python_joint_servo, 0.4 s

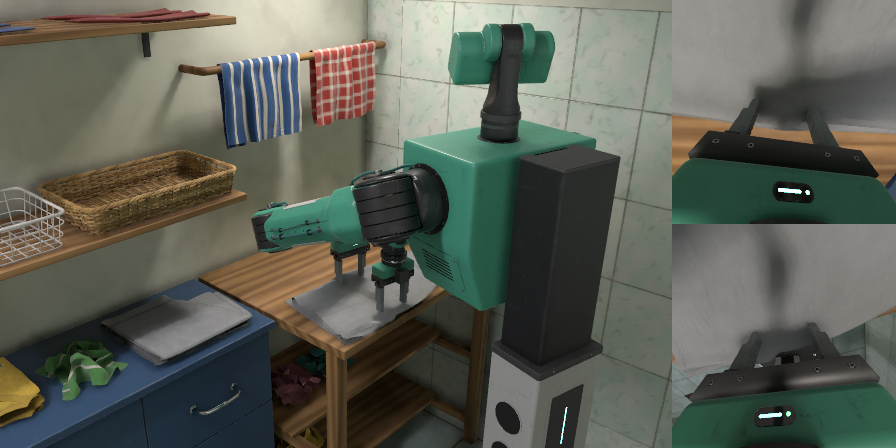R joints 37 22 -69 111 43 -102 71, 417 -30 29, 1 1 -100, 7 -100 0, 71. L joints 67 10 -89 72 69 -80 -111, 612 -22 30, 0 0 -100, -7 100 0, 70. Torso joints 690. Base. Camera -819 909 894, 79 -49 -38, -53 -85 0
right.servo_j([0.653, 0.376, -1.210, 1.946, 0.748, -1.780, 1.240])
right.gripper.move(0.071)
left.servo_j([1.161, 0.169, -1.559, 1.262, 1.198, -1.394, -1.944])
left.gripper.move(0.070)
torso.move(0.690)
base.move(0.000, 0.000, 0.000)

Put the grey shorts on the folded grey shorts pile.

right.servo_j([0.647, 0.376, -1.207, 1.937, 0.750, -1.777, 1.242])
left.servo_j([1.157, 0.162, -1.559, 1.239, 1.198, -1.387, -1.958])
